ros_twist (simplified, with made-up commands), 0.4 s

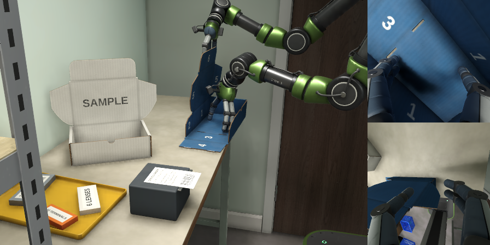R 687 -160 1014, 11 31 -94, -4 -95 -32, 61, tips 0 -39 146, 12 38 147, -12 39 146. L 596 34 819, 18 17 -97, 61 -79 -2, 119, tips 0 69 145, 12 -67 147, -12 -68 147. Base. Camera 371 1319 1279, 25 -91 -33, -96 -27 0

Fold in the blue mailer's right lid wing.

right_twist: {linear: {x: -0.057, y: -0.010, z: 0.008}, angular: {x: 0.12, y: -0.51, z: 0.43}}
right_gripper: {position: 0.061}
right_thumb: {thumb_x: 0.000, thumb_y: 0.000, thumb_z: 0.000}
right_index: {index_x: 0.000, index_y: 0.000, index_z: 0.000}
right_middle: {middle_x: 0.000, middle_y: 0.000, middle_z: 0.000}
left_twist: {linear: {x: 0.000, y: 0.000, z: 0.000}, angular: {x: 0.00, y: 0.00, z: 0.00}}
left_gripper: {position: 0.105}
left_thumb: {thumb_x: 0.000, thumb_y: 0.000, thumb_z: 0.000}
left_index: {index_x: 0.000, index_y: 0.000, index_z: 0.000}
left_middle: {middle_x: 0.000, middle_y: 0.000, middle_z: 0.000}
cmd_vel: {linear: {x: 0.000, y: 0.000}, angular: {z: 0.000}}
